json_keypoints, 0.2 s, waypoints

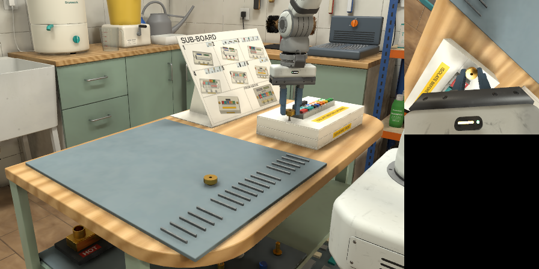R 459 -226 88, -1 0 -100, 73 68 -1, 26. Base. Camera -10 674 373, 62 -71 -34, -76 -65 -1
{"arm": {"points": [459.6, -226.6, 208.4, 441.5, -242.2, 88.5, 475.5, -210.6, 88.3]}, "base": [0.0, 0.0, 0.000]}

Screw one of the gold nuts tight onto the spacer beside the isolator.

{"arm": {"points": [459.8, -226.6, 200.4, 451.3, -233.4, 80.4, 466.2, -219.5, 80.3]}}
